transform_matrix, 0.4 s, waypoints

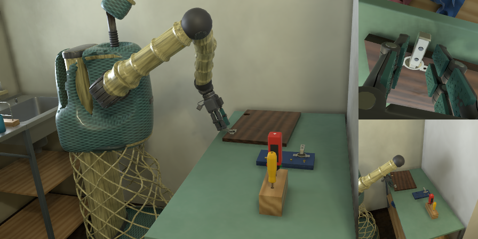R 547 13 54, 37 -10 -92, 25 97 -1, 36. Base. Camera 719 -1739 702, -21 92 -32, 98 18 -9
matrix: -0.894 0.249 0.373 0.547 0.226 0.968 -0.105 0.013 -0.388 -0.009 -0.922 0.054; gripper: 0.036
base: 0.000 0.000 0.000

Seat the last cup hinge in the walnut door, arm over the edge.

matrix: -0.840 0.420 0.342 0.593 0.446 0.895 -0.005 -0.019 -0.308 0.149 -0.940 0.118; gripper: 0.039
